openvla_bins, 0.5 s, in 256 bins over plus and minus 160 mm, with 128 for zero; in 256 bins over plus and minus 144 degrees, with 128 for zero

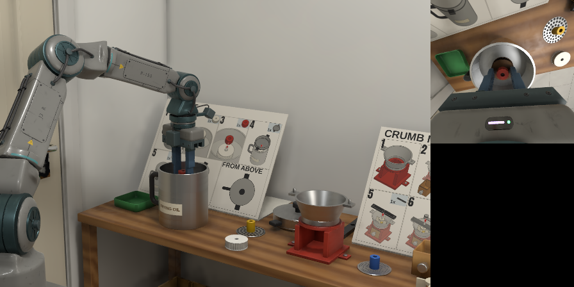R -83 73 1726, 0 97 24, 71 17 -68, 36. Camera 618, 1 -97 -24

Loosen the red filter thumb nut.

128 128 128 128 128 128 0
